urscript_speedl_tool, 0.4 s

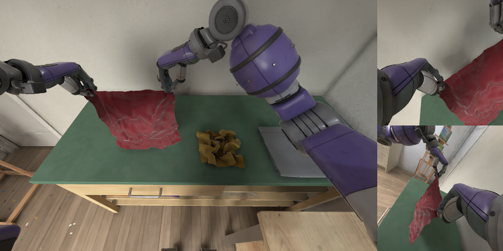R -54 246 357, -15 99 4, -95 -16 27, 0, tips 14 46 121, 16 58 125, 4 50 122, -13 51 122. L -301 261 359, 9 95 30, -11 31 -94, 0, tips 18 -47 122, 23 -55 126, 4 -47 123, -13 -47 122. Base. Head 0 49. Camera 718, 0 75 66, 100 0 0

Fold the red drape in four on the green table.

speedl(in_tool([0.001, -0.005, 0.006, 0.01, 0.00, 0.00]), a=5) # right
rq_move(255) # right
set_thumb([0.000, 0.000, 0.000]) # right
set_index([0.000, 0.000, 0.000]) # right
set_middle([0.000, 0.000, 0.000]) # right
set_ring([0.000, 0.000, 0.000]) # right
speedl(in_tool([0.004, -0.005, -0.024, -0.04, -0.10, 0.05]), a=5) # left
rq_move(255) # left
set_thumb([0.000, 0.000, 0.000]) # left
set_index([0.000, 0.000, 0.000]) # left
set_middle([0.000, 0.000, 0.000]) # left
set_ring([0.000, 0.000, 0.000]) # left
set_base([0.000, 0.000, 0.000])
set_head([0.00, 0.00])
